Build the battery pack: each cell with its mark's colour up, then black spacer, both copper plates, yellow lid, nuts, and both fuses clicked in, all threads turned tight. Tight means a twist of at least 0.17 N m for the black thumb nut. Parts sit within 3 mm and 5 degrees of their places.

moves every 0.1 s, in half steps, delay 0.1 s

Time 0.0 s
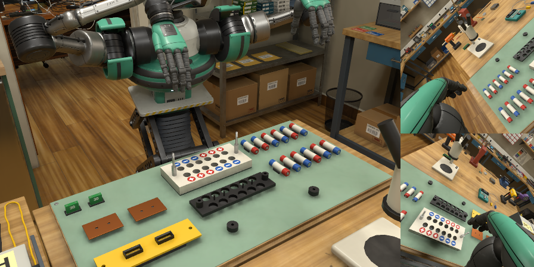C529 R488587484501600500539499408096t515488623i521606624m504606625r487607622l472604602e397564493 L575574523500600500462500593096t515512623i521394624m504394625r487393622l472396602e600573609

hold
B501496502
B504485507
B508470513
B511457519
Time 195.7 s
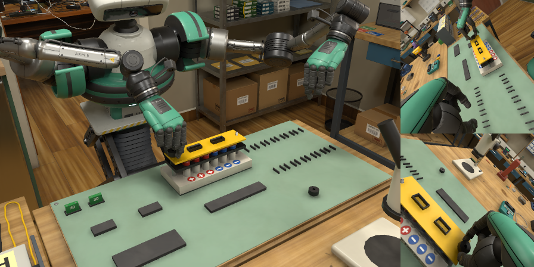C529 R485620449501600501559500419009t514530624i516562626m506545563r490542556l478542551e390550457 L575602487500600500574500567011t515471624i516435626m506457574r490460566l478461560e565597565

R500498500499606502500e604462525
R502498501499606502500t505516496r500501500
R502498501499606502500e603486527
R500500500499606502500
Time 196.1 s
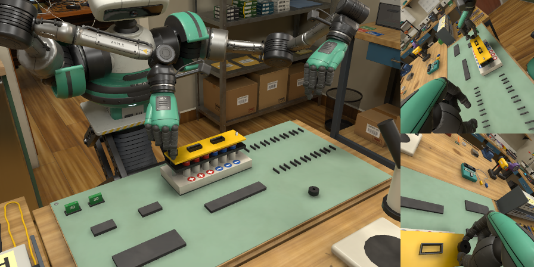C529 R485620449502600501487501401009t515529624i516562626m506545563r490542556l478542551e410545462 L575602487500600500574500567011t515471624i516435626m506457574r490460566l478461560e565597565

R500500500499608502500
R502500501499608502500e577518516
R502500501501606503500e572514522
R502498501501604503500
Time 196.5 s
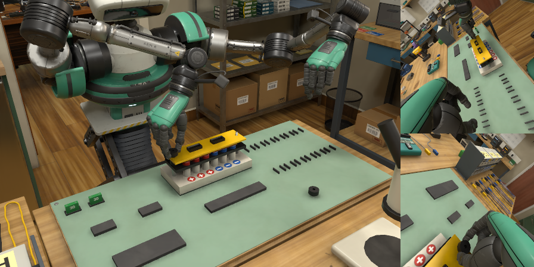C529 R485620449501600500421501438009t515529625i516562626m506545563r490543556l478542551e426548466 L575602487500600500574500567011t515471624i516435626m506457574r490460566l478461560e565597565

R502498501499580502500
R501500498500538500500
R501500498500510500500
hold
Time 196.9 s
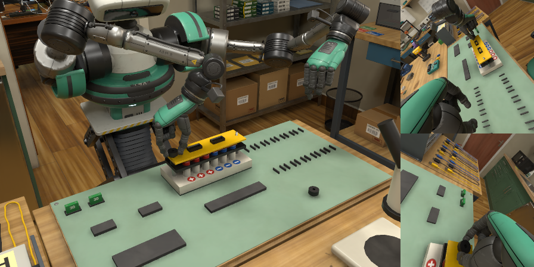C529 R485620449501600499402501479009t515530625i516562626m506545563r490543556l478542551e430551466 L575602487500600500574500567011t515471624i516435626m506457574r490460566l478461560e565597565

Rt504515495i501484494
Rt502507498i500492498
R500498500500498500500t499500500i501500500
R500498500500494500500t499499500i501501500
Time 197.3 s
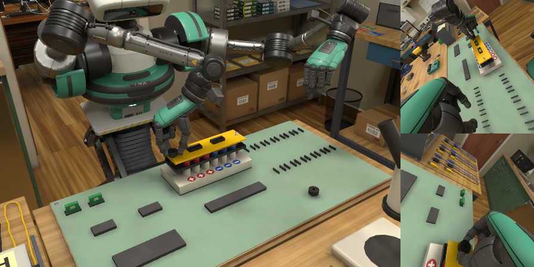C529 R485620449501600499402500479010t516529624i515563626m506545563r490543556l478542551e430551466 L575602487500600500574500567011t515471624i516435626m506457574r490460566l478461560e565597565

R500498500500488500500t500498500i501501500
R500500500500462500500t500498500i500502500
R500500500500426500500t500497500i500503500e470474503
R500498500500400500500t500495500i500507499m500499504r500499504l500499501
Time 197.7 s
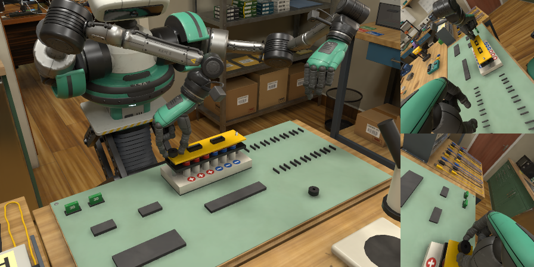C529 R485620449501600499408501460013t515527625i516566626m506545563r490543556l478542551e427548466 L576602487500600500574500567011t515471624i516435626m506457574r490460566l478461560e565597565

R499498502500392500500t500497500i499505499m500500506l501498505e437470496
R499498502500392500500i499502499m500500506r500497505l500499504
R498498499500394500500m500500506r500499505l500499503
R500498500500394500500m500499504r500499505l501498503e407496480
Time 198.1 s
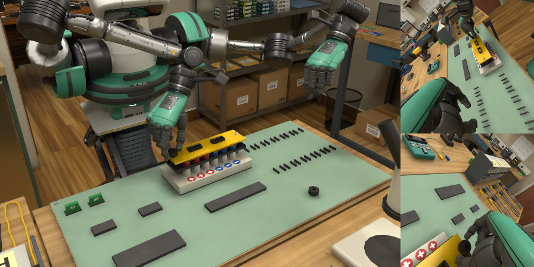C529 R485620449501600500463500407019t515523625i515571625m506544569r490540561l478540555e412544463 L576602487500600500574500567011t515471624i516435626m506457574r490460566l478461560e565597565

R499500502500394500500m500499504r500501503l501499503
R499498502500394500500m500500502r500500502e398522476
R500500500501394498500l500500502
R500500500501394498500r500500501e403548479
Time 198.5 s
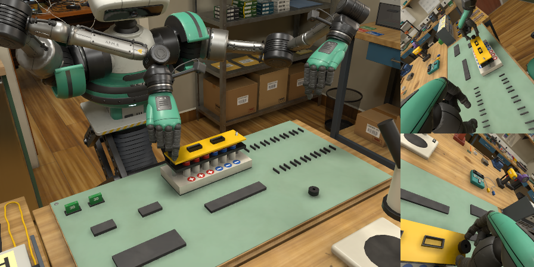C529 R486620450500600500540500408018t515523625i515570625m506543574r490540565l479539558e391548458 L575602487500600500574500567011t515471624i516435626m506457574r490460566l478461560e565597565

R498502499500396500500m500500501l500500501
R499500497500400500500
R499498497503406499500
R501500498503410499500e475574474
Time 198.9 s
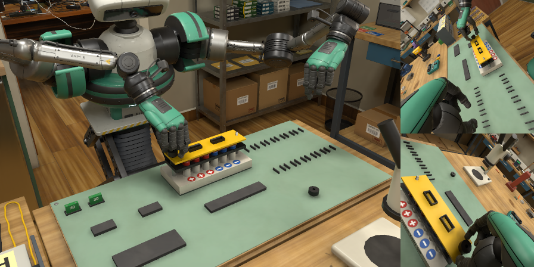C529 R485620450500600499592500460018t515523625i515570625m506543574r490540566l478539559e378560455 L575602487500600500574500567011t515471624i516435626m506457574r490460566l478461560e565597565

R501500498503408499500e495594466
R499502497502404501500
R497502496502400501500
R500502500500396500500
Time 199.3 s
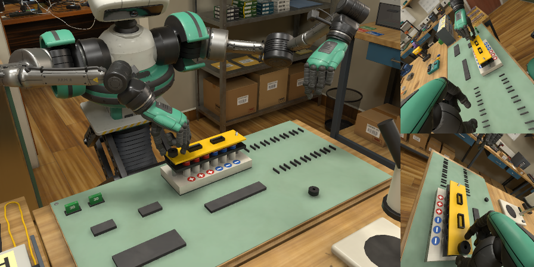C529 R485620449500600499597500526018t515523625i515570625m506543574r490540566l478539559e381575449 L575602487500600500574500567011t515471624i516435626m506457574r490460566l478461560e565597565

R499500502501392498500
R499500502503390499500
R500500500500392500500e602512493
R502502501499392502500
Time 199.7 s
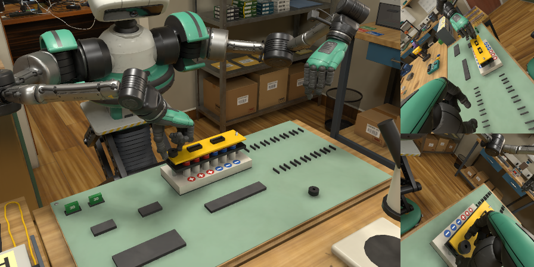C529 R485620449501600500551499586018t515523625i515570625m506543574r490540566l478539559e398581446 L575602487500600500574500567011t515471624i516435626m506457574r490460566l478461560e565597565

R502500501499392502500e606488512
R500500500499396502500
R500498500497432501500
R498500499499472502500
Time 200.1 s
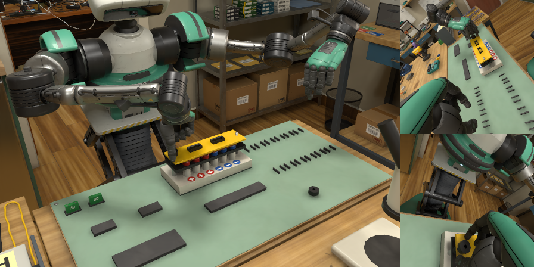C529 R486620450501600501479500598018t515523625i515570625m506543574r490540566l478539559e416581448 L576602487500600500574500567011t515471624i516435626m506457574r490460566l478461560e565597565

R496500498
hold
hold
hold
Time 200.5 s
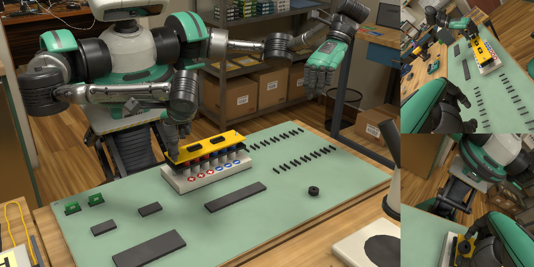C529 R485620449501600501474500596018t515523625i515570625m506543574r490540566l478539559e417581448 L575602487500600500574500567011t515471624i516435626m506457574r490460566l478461560e565597565

R502498501497502501500t500506500i500496500
R500500500
R500500500500504500500i500496500
R498500499500506500500t500505500i500496500
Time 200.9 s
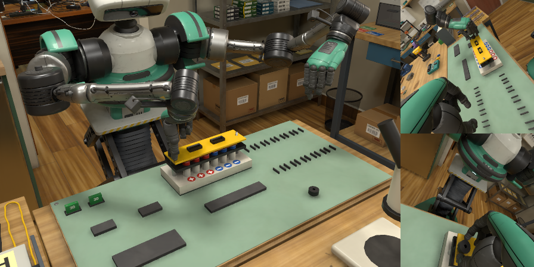C529 R485620449500600499475501597012t515528625i515567625m507543574r490540566l478539559e417580448 L576602487500600500574500567011t515471624i516435626m506457574r490460566l478461560e565597565

R500500500500508500500t500500499i500496500
R499500502500510500500t500499500i500496500
R499498502500520500500t500505499i500497499e482496496
R500498500500534500500t501512497i501492497m500500497r500500498l501501498
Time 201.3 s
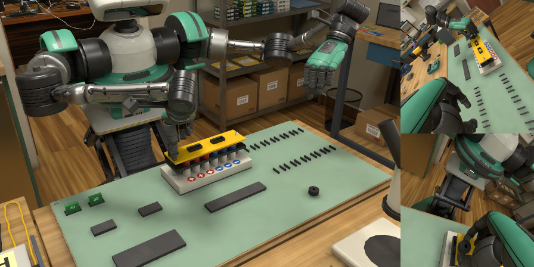C529 R485620449500600500482500598011t515528625i515564626m507543574r490540566l478539559e414580448 L576602487500600500574500567011t515471624i516435626m506457574r490460566l478461560e565597565

R498500499500560500500t502518495i502488496r500500497
R500498500499586497500t503518495i502487496m500500497l501501497e416496489
R499498502499598497500m500500497r500500497
R499498502501600498500t503516495i502486496m500500497r500500497l500500498e403486501
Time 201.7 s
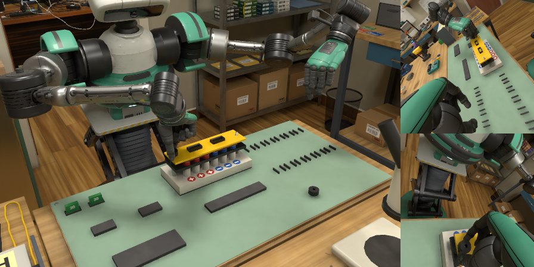C529 R486620449500600499530501595008t515531624i516564625m507543571r490540563l479540557e399580446 L576602487500600500574500567011t515471624i516435626m506457574r490460566l478461560e565597565

R500498500501602498500m500500497r500500497l500500498
R502498501500602500500m500500497r500500497l500500498
R501498503500602500500e424474518
R501498503501602498500m500500497r500501497l500501498
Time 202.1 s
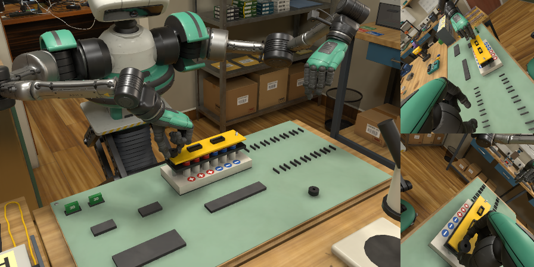C529 R485620449500600499586501550008t515531624i516563625m507544567r490540560l479540554e382576448 L575602487500600500574500567011t515471624i516435626m506457574r490460566l478461560e565597565

R501498503501598498500e455456522
R502498501500594500500m500500497r500501498l500501498
R502498501500592500500
R502498501498592499500m500501498r500501498l500501499
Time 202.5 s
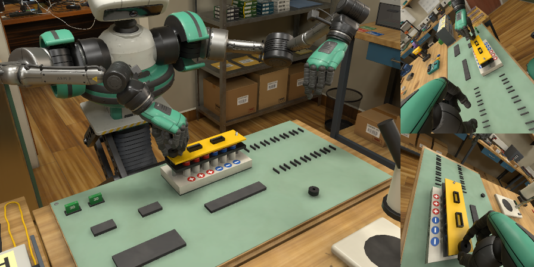C529 R485620449500600501599500483008t514531624i516563625m507544564r490541557l478541552e377567452 L575602487500600500574500567011t515471624i516435626m506457574r490460566l478461560e565597565

R502498501497596501500e541446512
R502498501499600502500
R503498499499602502500e578448510
R501498498499602502500
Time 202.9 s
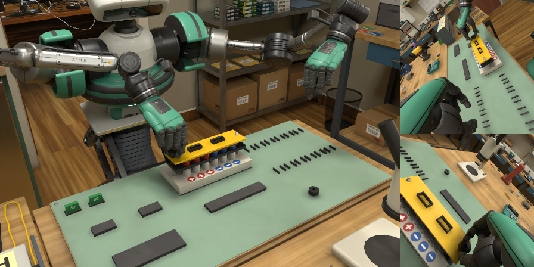C529 R485620450501600501565500424008t514531624i516564625m507545563r490542556l478542551e387557454 L575602487500600500574500567011t515471624i516435626m506457574r490460566l478461560e565597565

R501498498497578501500
R501498498496538503500
Rt505516495r499501500
R501498498499502502500
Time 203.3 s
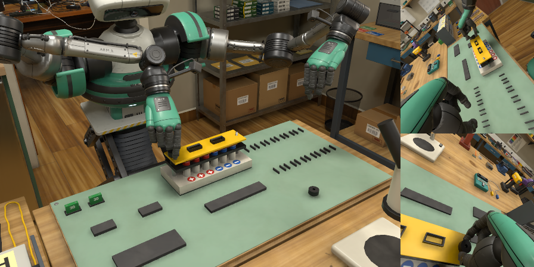C529 R485620449501600500527499404008t513531624i516564625m507545563r490542556l478542551e396553455 L576602487500600500574500567011t515471624i516435626m506457574r490460566l478461560e565597565

hold
Rt505515496i501487496
Rt502507498i500494498
Rt500499500i501500500
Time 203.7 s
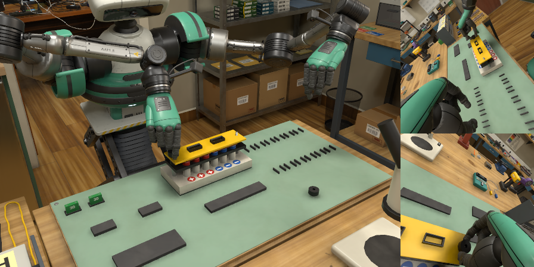C529 R485620449501600500526499403009t515530624i516564625m507545563r489543556l478542551e396553455 L575602487500600500574500567011t515471624i516435626m506457574r490460566l478461560e565597565

Ri501501500
R500498500t500499500i500502500
Rt501499500i500502500e500492504
Rt500498500i500504500
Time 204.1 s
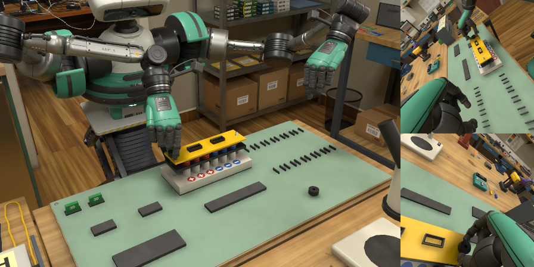C529 R485620449501600500526499403012t514528624i516565625m507545563r489543556l478542551e397552455 L575602487500600500574500567011t515471624i516435626m506457574r490460566l478461560e565597565

Rt501494500i500505500m500499505r500500503l500500502
Ri499504500m500499506r500499504l501498505
Rm500500507r501498507l500499503
Rt500499500i499501500m500500506l501498505
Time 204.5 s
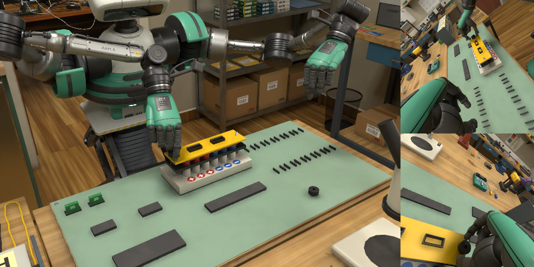C529 R486620449501600500526499403019t515523624i516570625m507544568r490542560l478541554e397552456 L576602487500600500574500567011t515471624i516435626m506457574r490460566l478461560e565597565

R497498501504498487500m499500505r500501503
R492498503512496463500m499500502r500500502
R487500500515494447500m500500502r500500502l500500502
R486502497517494444500
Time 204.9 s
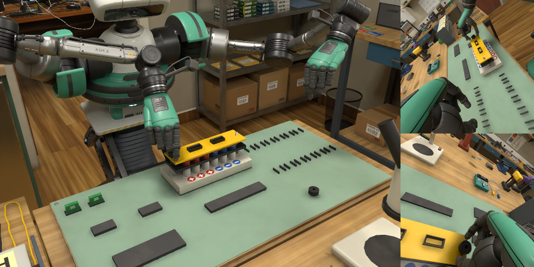C529 R485620450517598505528500404020t515522624i515571625m506543573r490541564l479539558e384558454 L576602487500600500574500567011t515471624i516435626m506457574r490460566l478461560e565597565

R487504498517494444500r500499501e395566504
R490504497517494444500r500499501
R492504498519494445500
R490506497521494445500
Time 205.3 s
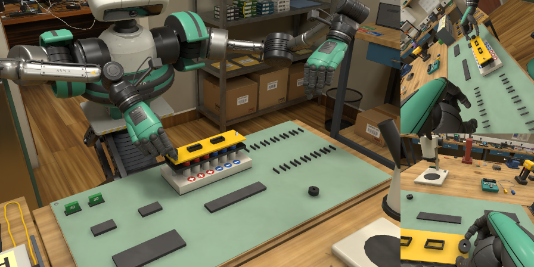C529 R485620450554582518532499405020t515522624i515571625m507543574r490540566l478539559e363573456 L575602487500600500574500567011t515471624i516435626m506457574r490460566l478461560e565597565

R492504498514496458500
hold
R502500501
R503500499500500500500
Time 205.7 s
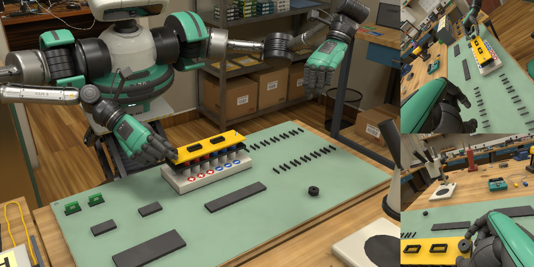C529 R484620450571565526535499406020t515522625i515571625m507543574r490540566l478539559e356580459 L575602487500600500574500567011t515471624i516435626m506457574r490460566l478461560e565597565

hold
Rt500501500
Rt500506500i500495500
hold
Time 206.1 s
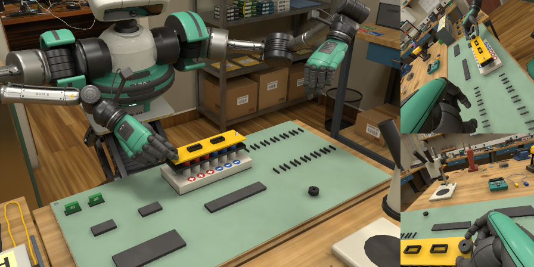C529 R484620449571565526535500406020t515523625i515571625m507543574r490540566l478539559e356580459 L575602487500600500574500567011t515471624i516435626m506457574r490460566l478461560e565597565

Rt500505500i500495500
Rt500505500i500495500
Rt500505500i500495500
Rt500504500i500500499
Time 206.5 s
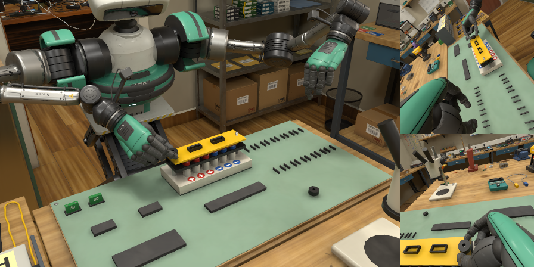C529 R484620449571565526534500406010t515529625i515566626m507543574r490540566l478539559e356580458 L576602487500600500574500567011t515471624i516435626m506457574r490460566l478461560e565597565

Rt501510497i502489497r500500499
Rt503529488i505470488m500500497r500500497l501500498
Rt506543476i509456475
R499498502t507546472i509454470m500500497r500500497l501500497
Ri509454470m500500497r500500497
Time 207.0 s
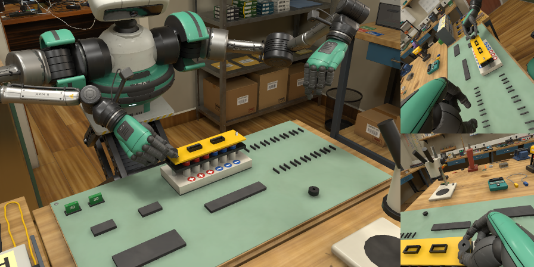C529 R484620450571565526534500406006t515533624i516564625m507543572r490540563l479539558e356580458 L575602487500600500574500567011t515471624i516435626m506457574r490460566l478461560e565597565

Rm500500497r500500497l500500498
Rt508543474i511452470m500500497r500500497l500500498
Rt508542474i511451469m500500497r500500497l500500498
hold
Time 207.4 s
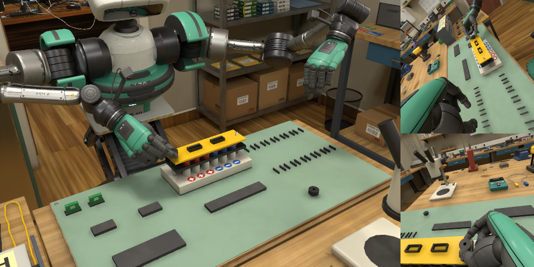C529 R484620450571565526535499406005t514535623i515566625m507544567r491540560l479540554e356580459 L575602487500600500574500567011t515471624i516435626m506457574r490460566l478461560e565597565

R499500497500508500500m500500497r500501498l500501498
R500500500500522500500
R500500500500532500500
R499500502500534500500m500501498r499501499l500501498e531486482
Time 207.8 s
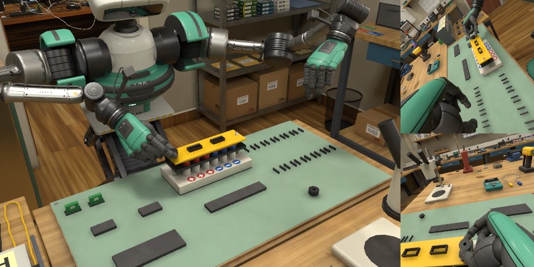C529 R484620450574565517523499403005t514535623i515566625m507544565r491541558l479541553e359580457 L575602487500600500574500567011t515471624i516435626m506457574r490460566l478461560e565597565

R500500500500534500500
R500498500500534500500
R500498500501526498500r500501499
hold
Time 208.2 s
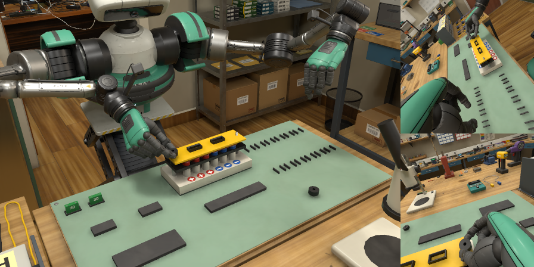C529 R485620450576565501501500400005t514535623i515566625m507545563r490542557l478541551e367578453 L576602487500600500574500567011t515471624i516435626m506457574r490460566l478461560e565597565

hold
R499498497500504500500
R498500499502516501500
R498500499502528501500
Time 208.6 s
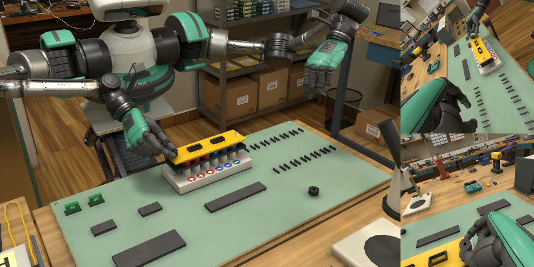C529 R484620450576565497496500400005t514535623i515566625m507545563r490542556l478541551e369577452 L575602487500600500574500567011t515471624i516435626m506457574r490460566l478461560e565597565

R499498502499534502500
R499498502499532502500
R498498499500522500500
hold
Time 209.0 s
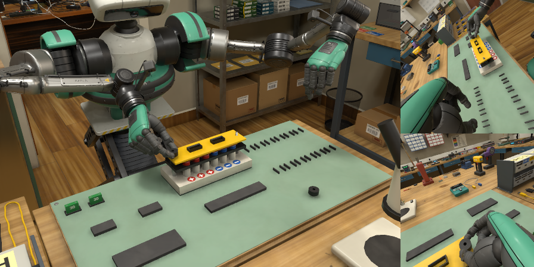C529 R485620451574565482476500403005t513535623i515566625m507545563r490542556l478541551e381575449 L576602487500600500574500567011t515471624i516435626m506457574r490460566l478461560e565597565

hold
Rt507533483i508460480r500501500
Rt502512496i502485496
Rt500499500i500501500r500499500
Ri500503500r500499500
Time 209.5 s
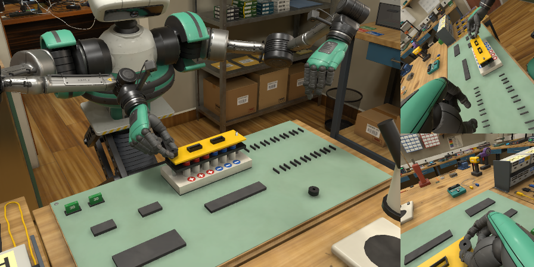C529 R485620450574565481475500403007t513533624i515565625m507545563r490543556l478541551e381575449 L576602487500600500574500567011t515471624i516435626m506457574r490460566l478461560e565597565

Rt500500499i500503500
Rt500500499i500503500
Rt501495499i500506500m500500502r500500501l500499501
Rt502491500m500499506r500498503l501498503
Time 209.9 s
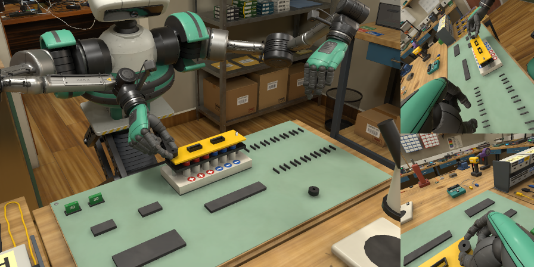C529 R484620450573565481475500403012t513530623i515569625m507545563r490542556l478541551e381575449 L575602487500600500574500567011t515471624i516435626m506457574r490460566l478461560e565597565

Rt502491501i500502500m500498507r500499506l500498505
Rt501495501i500499500m499499507
R500500500500496500500i500498500m499500505r500500503l500500502
R501500498500478500500t500501500r500500502l501500502
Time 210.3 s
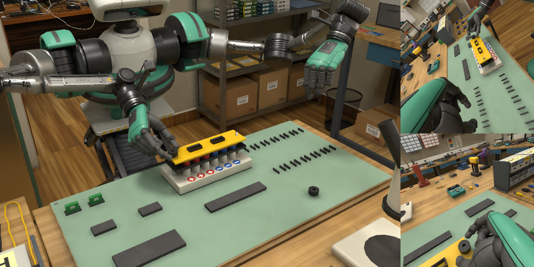C529 R484620450574565481475500403021t515521624i515572625m506543571r490540562l478539556e380575449 L575602487500600500574500567011t515471624i516435626m506457574r490460566l478461560e565597565

R498502495500458500500r500500502
R496500494500448500500m500501501r500500502
R496498494500446500500r500500502l500500502
R499498493500446500500m500500501r500500502
